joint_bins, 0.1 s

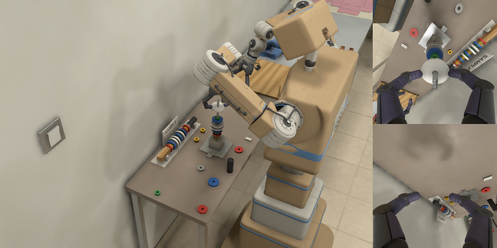R joints 113 58 -122 119 -48 1 4, 400 -266 141, 24 35 -90, -82 57 0, 56, tips 0 -37 135, 0 36 136. L joints 124 2 -107 104 -60 19 56, 360 24 231, 12 -14 -98, 76 65 0, 47, tips 0 33 132, 0 -31 132. Torso joints 475. Base. Camera -216 1265 1275, 39 -66 -64, -87 -49 -2

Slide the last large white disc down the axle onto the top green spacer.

128 128 128 128 128 128 128 113 128 128 128 128 128 128 122 136 127 144 135 104 133 67 128 128 128 128 128 128 128 128 128 128
